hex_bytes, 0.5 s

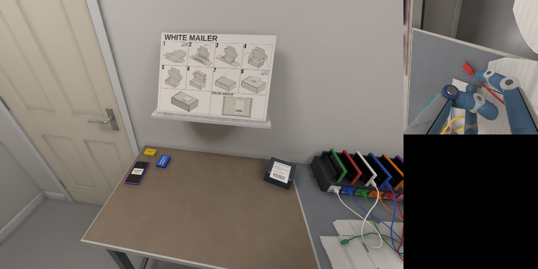R 884 680 133, 51 82 -26, -72 57 39, 23, tips 0 28 102, 13 8 146, -13 8 146. Base. Camera 720, 0 60 80, 100 0 0

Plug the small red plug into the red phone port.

7DC8369087BC88D8AFD5D800800800800800800800800800800800800
